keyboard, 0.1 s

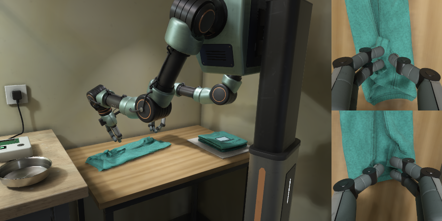R -55 435 1336, -31 94 -15, -70 -12 70, 8, tips 0 -12 145, 12 13 146, -12 12 147. L -216 418 1140, 27 92 30, 57 10 -81, 6, tips 0 11 144, 12 -12 146, -12 -11 146. Base. Camera 520, 0 24 97, 100 -1 0

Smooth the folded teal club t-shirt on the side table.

R> a5 f3 w4 i1 x6 thumb 0 -5 2 index 0 4 1 middle 0 3 1 L> d5 f2 s3 i1 l1 x6 thumb 0 -5 -2 index 0 3 -1 middle 0 3 -2
